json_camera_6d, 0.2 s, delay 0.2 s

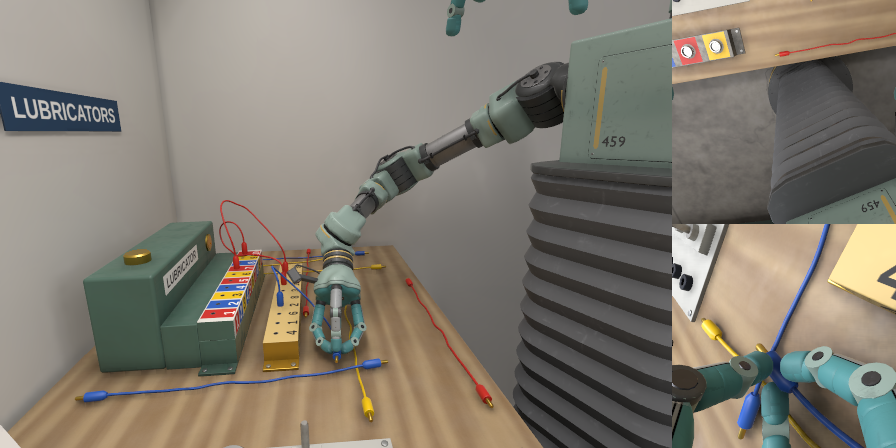R 2 211 662, -1 80 -59, 5 59 80, 11, tips 0 -17 147, 11 0 143, -12 0 144. L 191 -250 443, 3 97 23, -41 -20 89, 142, tips 0 82 147, 71 -41 147, -71 -41 147. Base. Camera 384, -3 -97 -23
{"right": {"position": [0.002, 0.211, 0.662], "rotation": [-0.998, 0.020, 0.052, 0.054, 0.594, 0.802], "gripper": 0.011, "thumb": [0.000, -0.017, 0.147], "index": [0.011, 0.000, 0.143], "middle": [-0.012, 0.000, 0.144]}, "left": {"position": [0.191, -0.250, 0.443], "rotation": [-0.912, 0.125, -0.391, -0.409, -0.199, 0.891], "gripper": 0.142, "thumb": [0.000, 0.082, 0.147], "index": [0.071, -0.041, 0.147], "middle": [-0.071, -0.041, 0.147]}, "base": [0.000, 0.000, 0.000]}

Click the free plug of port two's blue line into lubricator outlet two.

{"right": {"position": [0.001, 0.176, 0.653], "rotation": [-0.998, 0.021, 0.052, 0.054, 0.594, 0.802], "gripper": 0.000, "thumb": [0.000, -0.016, 0.146], "index": [-0.007, -0.003, 0.133], "middle": [0.007, -0.003, 0.134]}, "left": {"position": [0.191, -0.250, 0.443], "rotation": [-0.912, 0.126, -0.391, -0.409, -0.200, 0.890], "gripper": 0.142, "thumb": [0.000, 0.082, 0.147], "index": [0.071, -0.041, 0.147], "middle": [-0.071, -0.041, 0.147]}, "base": [0.000, 0.000, 0.000]}
